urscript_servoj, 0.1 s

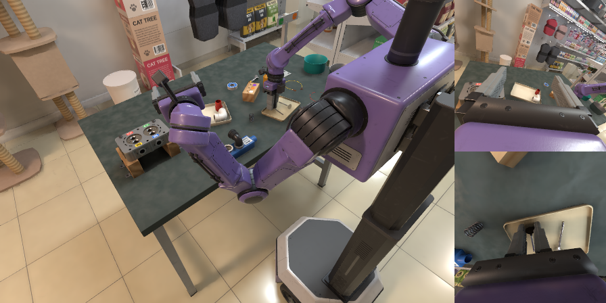R joints 114 14 42 92 -38 -55 -121, 498 -58 20, -5 13 -99, 11 -98 -14, 19. L joints 23 14 -122 138 29 127 -56, 398 414 365, 93 -35 -7, -34 -93 17, 94. Torso joints 761. Camera -159 646 695, 59 -39 -71, -61 -79 -8
servoj([1.9949, 0.2511, 0.7343, 1.6043, -0.6566, -0.9611, -2.1041]) # right
rq_move(203) # right
servoj([0.3981, 0.2425, -2.1261, 2.4132, 0.5063, 2.2229, -0.9806]) # left
rq_move(0) # left
set_torso([0.761])

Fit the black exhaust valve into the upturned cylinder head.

rq_move(255) # right
